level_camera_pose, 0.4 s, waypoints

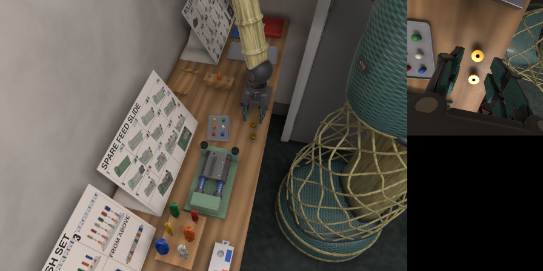R 146 940 755, 0 100 0, 97 0 -26, 46. Base. Camera 1021, -4 82 58, 100 5 0
R537735439500600500597500474046 B500500500

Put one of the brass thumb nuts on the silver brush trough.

R538737440500600500597500474046
